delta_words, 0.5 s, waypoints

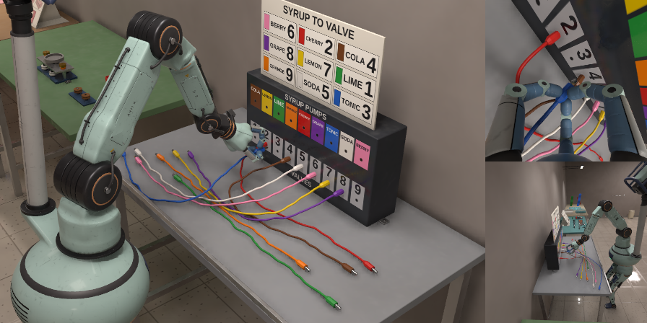R 49 990 1682, 62 68 41, 76 -38 -53, 12, tips 0 -16 133, 9 5 130, -13 8 133. Base. Camera 1101, 0 52 85, 100 0 0

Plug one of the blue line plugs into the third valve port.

R right 12 down 35 away 35 ccw 1 close 11t500508494i503501502m509490491
